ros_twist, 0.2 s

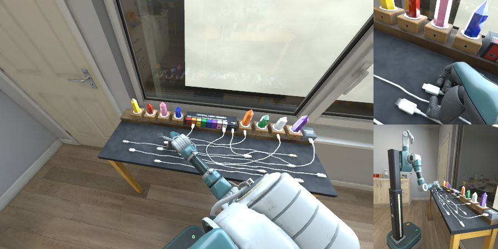R 562 -219 -2, 28 34 -90, 76 -65 0, 12, tips 18 28 106, 18 66 108, 6 44 75, -10 40 66, -21 39 60. Base. Head -35 48. Camera 116 -48 693, 55 -38 -75, -57 -82 0

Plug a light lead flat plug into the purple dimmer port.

twist: {linear: {x: 0.000, y: -0.001, z: -0.003}, angular: {x: 0.00, y: 0.00, z: 0.00}}
gripper: {position: 0.010}
thumb: {thumb_x: 0.000, thumb_y: 0.010, thumb_z: -0.002}
index: {index_x: -0.001, index_y: -0.013, index_z: 0.000}
middle: {middle_x: 0.000, middle_y: 0.000, middle_z: 0.000}
ring: {ring_x: 0.000, ring_y: 0.000, ring_z: 0.000}
little: {little_x: 0.000, little_y: 0.000, little_z: 0.000}
cmd_vel: {linear: {x: 0.000, y: 0.000}, angular: {z: 0.00}}
head: {pan: 0.00, tilt: 0.00}
